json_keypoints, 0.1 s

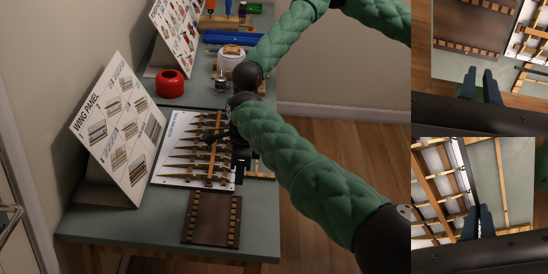R 754 17 58, 0 0 -100, -98 -20 0, 6. L 699 269 117, 0 0 -100, 21 -98 0, 14. Camera 535 1076 878, 24 -75 -61, -95 -32 2
{"right": {"points": [753.8, 16.8, 178.1, 766.3, 19.3, 58.1, 741.0, 14.1, 58.1]}, "left": {"points": [698.2, 268.8, 237.4, 702.3, 252.2, 117.5, 695.2, 285.3, 117.4]}}

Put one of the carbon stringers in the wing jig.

{"right": {"points": [794.8, 26.1, 190.9, 804.4, 27.9, 70.8, 784.8, 23.9, 70.9]}, "left": {"points": [698.1, 269.2, 237.4, 702.0, 252.6, 117.4, 695.0, 285.7, 117.4]}}
